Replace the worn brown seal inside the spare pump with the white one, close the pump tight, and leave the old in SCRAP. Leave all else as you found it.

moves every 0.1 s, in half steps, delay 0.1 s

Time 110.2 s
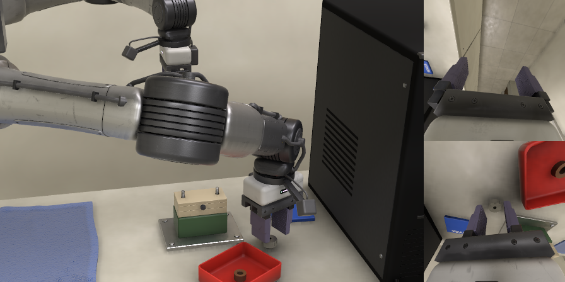C524 R527658494500600500420500440036e492577429 L481626586500600500477500597094e434578653

R500520500
hold
R502500501
R502500501501500498483
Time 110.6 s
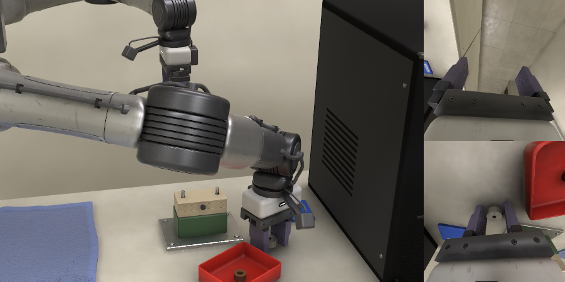C524 R527663494500600500420500440036e492580430 L481626586500600500477500597094e434578653

R500500500
hold
hold
hold
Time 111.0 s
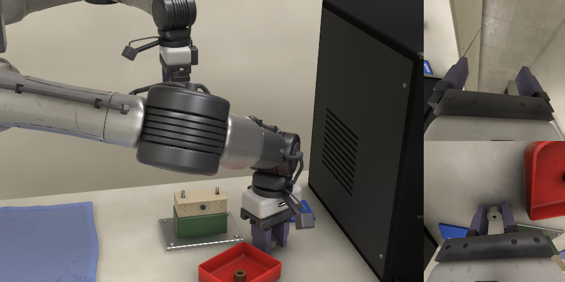C524 R527663494501600500420501440025e492580430 L481626586500600500477500597094e434578653

hold
R500500500500500500492
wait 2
R500484500
R500466500
R502448501e497466495 Le501500498
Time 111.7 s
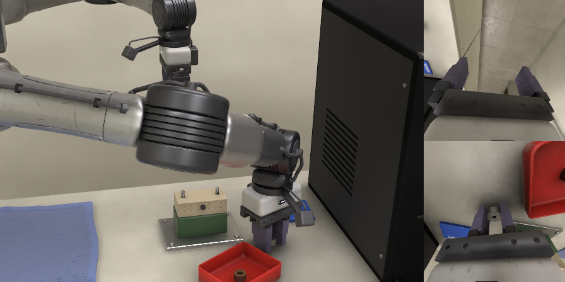C524 R527661494501600500420501440024e492579429 L481626586500600500477500597094e434578653

R498438499499492502500
R495438503499460502500
R487448506500426500500
R479456514500410500500e496476494
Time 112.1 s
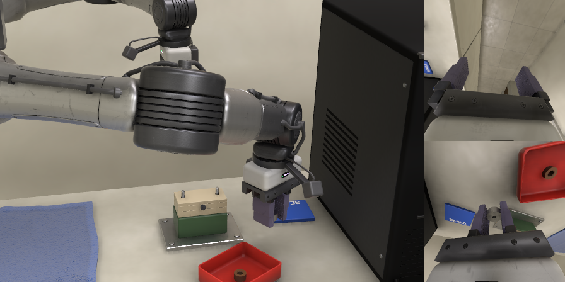C524 R526648494500600500434500425024e491572427 L481626586500600500477500597094e434578653

R472462516500404500500e497474501 Le502494501
R463470522500402500500
R456474524500404500500
R451480526500404500500
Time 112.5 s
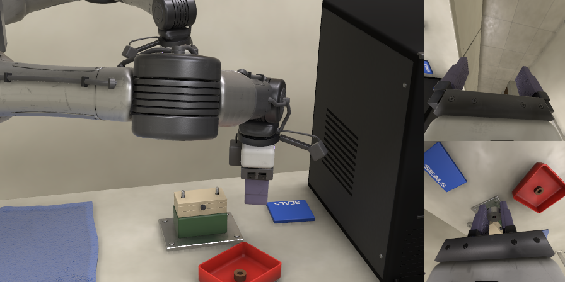C524 R519640498500600500500500400024e490567427 L481626586500600500477500597094e434577653

R450482530500404500500e503488509
R448486529500406500500e504484514
R453488529500414500500
R464492520499436502500
